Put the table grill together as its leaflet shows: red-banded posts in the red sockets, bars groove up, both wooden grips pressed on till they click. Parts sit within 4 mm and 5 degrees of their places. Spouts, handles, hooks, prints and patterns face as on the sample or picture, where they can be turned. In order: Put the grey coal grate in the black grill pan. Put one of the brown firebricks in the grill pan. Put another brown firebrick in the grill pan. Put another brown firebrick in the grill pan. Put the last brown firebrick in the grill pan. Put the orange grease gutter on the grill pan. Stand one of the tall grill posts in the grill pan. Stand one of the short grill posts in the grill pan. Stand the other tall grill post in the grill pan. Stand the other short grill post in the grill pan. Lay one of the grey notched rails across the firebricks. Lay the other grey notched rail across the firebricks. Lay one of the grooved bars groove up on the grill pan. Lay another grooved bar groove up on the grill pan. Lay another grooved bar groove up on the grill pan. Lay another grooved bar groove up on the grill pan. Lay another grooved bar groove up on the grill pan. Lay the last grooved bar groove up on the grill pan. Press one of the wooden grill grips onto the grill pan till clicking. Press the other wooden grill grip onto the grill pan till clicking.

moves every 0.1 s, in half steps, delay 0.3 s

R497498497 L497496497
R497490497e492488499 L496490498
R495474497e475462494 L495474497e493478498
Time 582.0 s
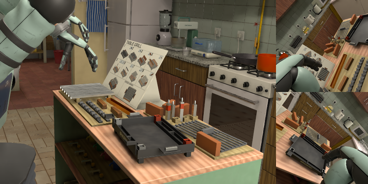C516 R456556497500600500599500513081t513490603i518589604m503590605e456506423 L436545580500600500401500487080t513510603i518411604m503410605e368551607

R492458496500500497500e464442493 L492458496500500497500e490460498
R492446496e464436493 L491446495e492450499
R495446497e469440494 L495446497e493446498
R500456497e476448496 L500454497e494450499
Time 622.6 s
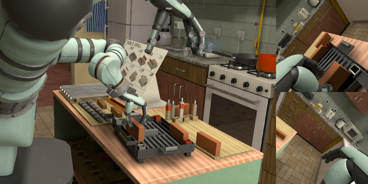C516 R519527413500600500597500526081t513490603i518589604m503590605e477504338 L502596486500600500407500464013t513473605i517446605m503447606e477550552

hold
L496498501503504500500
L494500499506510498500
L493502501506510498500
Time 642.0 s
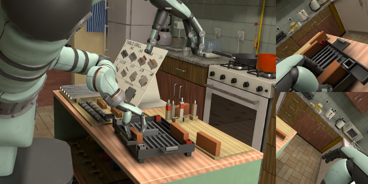C516 R519527413500600500597500526081t513490603i518589604m503590605e477504338 L501605487507598484406501466014t513474605i517447605m504447605e466567560

L499502496509500505500
L501502494508500504500
L499502496505500503500
hold
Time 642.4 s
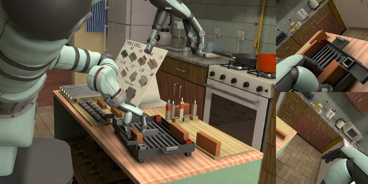C516 R518527413500600500597500526081t513490603i518589604m503590605e477504338 L501605487504599489406500466014t513473605i518447605m504447606e469564558

L497498500496500498500
hold
hold
hold
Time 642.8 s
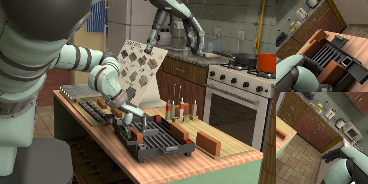C516 R518527413500600500597500526081t513490603i518589604m503590605e477504338 L502605487502600494406499466014t513473605i518447605m504447606e472563556

hold
hold
L497498503497500500500
L495498507
hold
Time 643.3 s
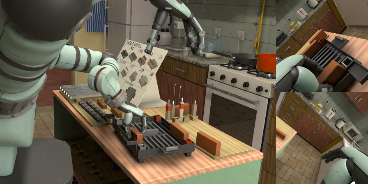C516 R519527413500600500597500526081t513490603i518589604m503590605e477505338 L502605487503600492406500466014t513473605i518447605m504447606e471563557

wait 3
L497498500
hold
hold
L499500498503500500500
L499500498507500502500
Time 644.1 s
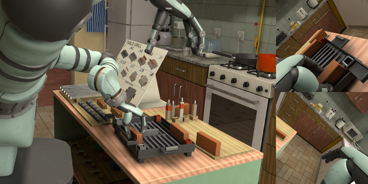C516 R519527413500600500597500526081t513490603i518589604m503590605e477505338 L501605487503600490406499466014t513473605i518447605m504447606e469564558

L499500498510500502500
L499500498510500502500
L499500498508500504500
L499500498507500502500t502491497i499506498
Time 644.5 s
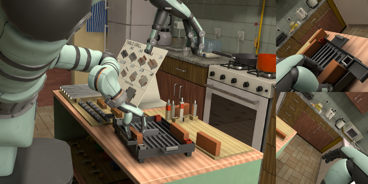C516 R518527413500600500597500526081t513490603i518589604m503590605e477504338 L501605487502600494406499466014t513473605i518447605m504447606e471563557

Lt501497499i500502499m500501499
L497500500t500501500i500499500m500499500
Lt500502500i500499500m500499500
Lt500503500i500498500m500498500
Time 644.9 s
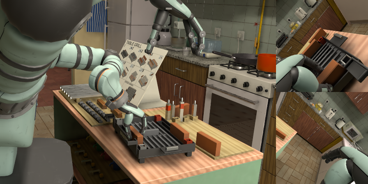C516 R519527413500600500597500526081t513490603i518589604m503590605e477504338 L501605487500600500406500466014t513473605i518446605m504447606e474560554

Lt500504500i500498500m500498500
Lt500508500i500495500m500495500
Lm500497500
Li500498500
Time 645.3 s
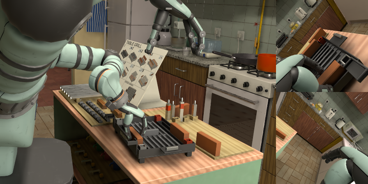C516 R519527413500600500597500526081t513490603i518589604m503590605e477505338 L502606487500600500406500466018t513475605i518444605m504445606e474560554

Lt500501500i500501500m499500499
Lt500499499
Li500501500
Lt500499500
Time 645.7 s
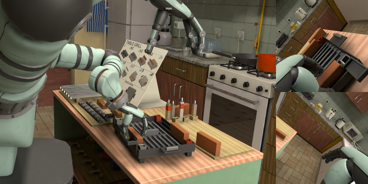C516 R519527413500600500597500526081t513490603i518589604m503590605e477505338 L501606487500600500406500466028t513482605i518441605m504441605e474560554

Lt500499500
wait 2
R503506513t500505501i500495501m500494500 L498482501
R511518527500498500500t500511501i500489501m500489500 L498462504
R519532543500496500500i500488501m500488500 L499442518500502500500
R528546560500494500500t500513500i500488500m500488500 L502430534500506500500t500503500i500496500m500496500e474460538
R534554571500494500500t500512500i500489500m500488500 L506434562500512500500t500507500i500493500m500493500e445482562
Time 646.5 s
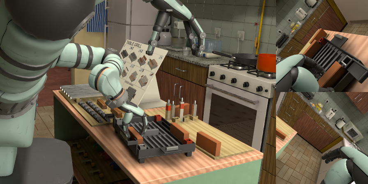C516 R519528415500600500597500526081t513492604i518586605m503587605e478504339 L501603487500600500406500466026t513480604i518442605m503441605e474559554

R536558576502492499500t500512500i500489500m500488500 L510444587500516500500e418498576
R535558579500492497500t500513500i500489500m500488500 L510452599500518500500e400506577
R535560579502494499500t500503500i500499500m500499500 L512456601500518500500
R536560576502494499500t501512498i500493499m500497499 L512460601500518500500
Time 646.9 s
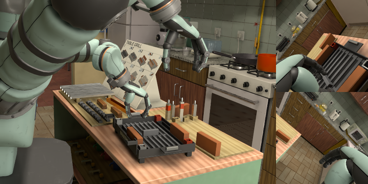C516 R527539428499600499595501530052t513507605i518571606m503572605e486502347 L503590497500600499404500472034t513484604i518437605m503437605e468551562

R537560575502492499500t500501500i500495500m500496500 L512460598502520499500
R539560574502492499500t500503500m500495500 L512458598502520499500
R539560574502492499500t499500500i500498500m500496500 L512458598502520499500
R537560575502492499500t500509499i500494499 L513458600502520499500e437490514
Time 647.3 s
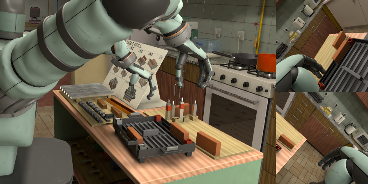C516 R535553445499600499594501535035t513517604i518563605m503566605e499502361 L506581519499600499401499486039t513487604i518435605m503434605e446551577

R537560575503494497500t500501500i500500499 L513458600502518499500
R539560574503494497500t500505499i500496499m500498499 L512460598500518500500
R539560574502492499500t500497500i500503500m500499500 L512460595502518499500
R539560574502492499500t500498501i500502501 L512460588502518499500
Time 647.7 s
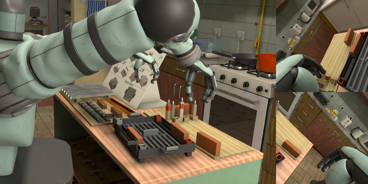C516 R544567462499600499592501540026t513521604i518558605m504561605e510508377 L509572541500600499400500501040t513487604i518435605m503434605e428547583

R539560574502494496500t500497501 L509464578502516499500
R539560574502494496500 L507474556502512499500
R537560568502492499500 L503484536503508500500
R528560551 L501490514
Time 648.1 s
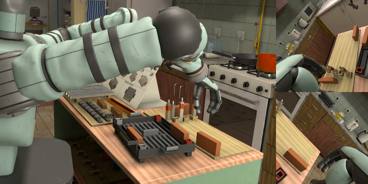C516 R553581479499600499589501545027t513520604i518559605m504560605e516518394 L513564562500600498401501514040t513487604i518435605m503434605e422545584

R519560533503496497500 L498494501
R511548517
R503532503
R499514498
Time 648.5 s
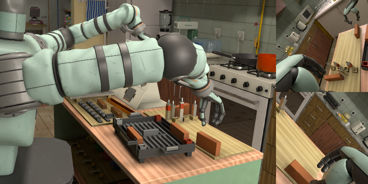C516 R560595492499600499588501548028t513519605i518560606m504560605e518530410 L514561570500600499402500519040t513487604i518435605m503434605e424545583

hold
R499498498
hold
hold
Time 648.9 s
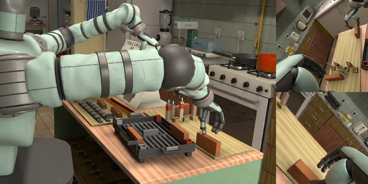C516 R561601494500600500587500549028t513519605i518560606m504560605e518536413 L513561570500600499402500519040t513487604i518435605m503434605e424545583

hold
L498494494
R499496496 L499494493
hold
R497496497
hold
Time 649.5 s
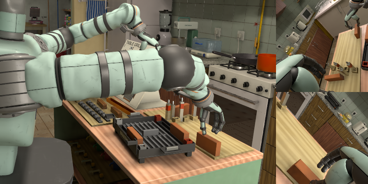C516 R561601494500600500587500549028t513519605i518560606m504560605e518536413 L514561569500600499402500519040t513487604i518435605m503434605e424545583

R497496497
R497504497
R496518498
R496526498498500501500
R497528497
R497520497
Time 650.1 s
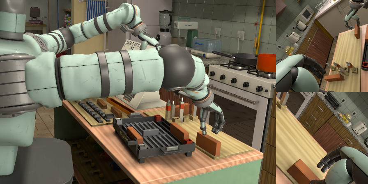C516 R561602494500600500587500549028t513519605i518560606m504560605e518536413 L514561569500600499402500519040t513487604i518435605m503434605e424545583

R497508497
hold
hold
Rt500506500i500494500m500496500
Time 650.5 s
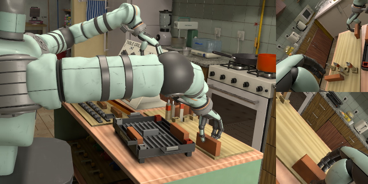C516 R561608494499600499587501549028t513519605i518560606m504560605e518540415 L514561569500600499402500519040t513487604i518435605m503434605e424545583

hold
Ri500494500m500496500
Rt500505500i500494500m500495500
Rt500504500i500494500 L497496497
Rt500499500i500499499m500495500
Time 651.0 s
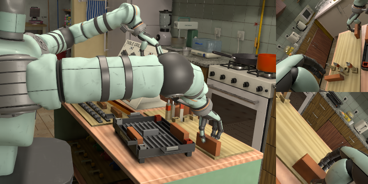C516 R561608494499600500587501549021t513523605i518556606m504557605e518540415 L514561569500600499402500519040t513487604i518435605m503434605e424545583

Rt500502499i500497499m499500500
Rt501507498i500495498m500499499
Rt501513497i500492498m500499499
Rt501514496i499491498m501497499
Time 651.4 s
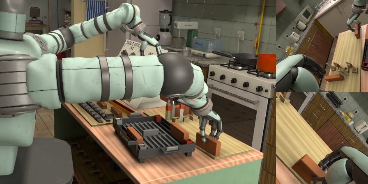C516 R561608494499600500587501549016t513524605i518552606m504553605e518540415 L514561569500600499402500519040t513487604i518435605m503434605e424545583

Ri499491497
hold
hold
hold
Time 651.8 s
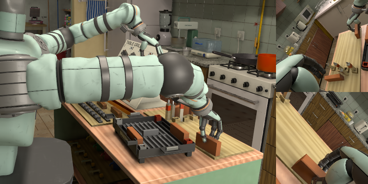C516 R561608494499600500587501549014t513526605i518552606m503553605e518540415 L514561569500600499402500519040t513487604i518435605m503434605e424545583

R497488497
R497472497
R496454498
R492440499
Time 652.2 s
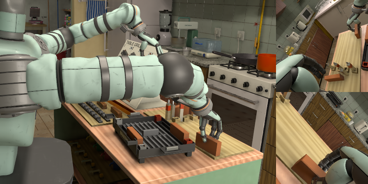C516 R561608494499600500587501549014t512526604i518552606m504553605e518540415 L514561569500600499402500519040t513487604i518435605m503434605e424545583

R483434501499502498500
R470440504
R449450510499504498500
R424464517499506498500
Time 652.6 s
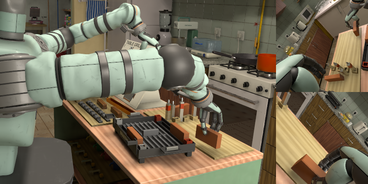C516 R560600494500600500587501549014t512526604i518552606m504553605e518535414 L514561569500600499402500519040t513487604i518435605m503434605e424545583

R407478521497506500500
R399488525497506500500
R395494525496504498500
R395496523494506499500
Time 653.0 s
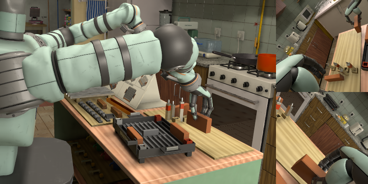C516 R549590497501600499589500546014t512526604i518552606m504553605e516525415 L514561569500600499402500519040t513487604i518435605m503434605e424545583

R396496524496506501500t503512496m500496498e473488550
R396496524497506500500
R396494524496506498500
R395494525496506498500
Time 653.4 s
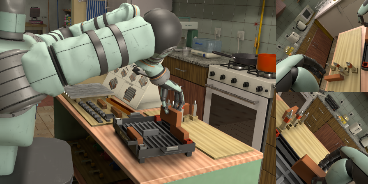C516 R527589503502600496590500543014t512526604i518552606m504553605e511518424 L514561569500600499402500519040t513487604i518435605m503434605e424545583

R402504522497506500500
R419518517497504500500e466514550
R445526511e485532535
R475528504e501540520
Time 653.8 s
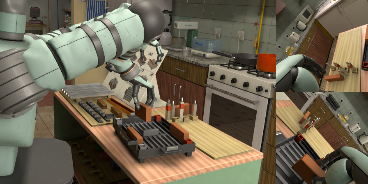C516 R504588509503600493592500538014t513526604i518552606m504553605e502515436 L514561569500600499402500519040t513487604i518435605m503434605e424545583

R493522498
R499510496
hold
Rt501512497
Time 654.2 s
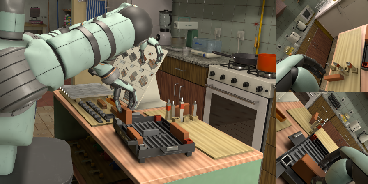C516 R492594512503600491593500536014t513526604i518552606m504553605e498520444 L513561569500600499402500519040t513487604i518435605m503434605e424545583

hold
R499498498502502499500
R499502498505502496500
R497504497506500495500
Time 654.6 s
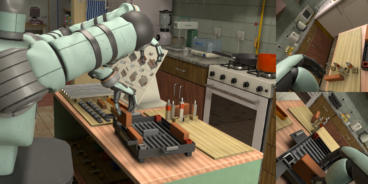C516 R492596512503600491593500537014t513526604i518552606m504553605e498521445 L514561569500600499402500519040t513487604i518435605m503434605e424545583

R496506495
R497508497
R499508498
R499506498
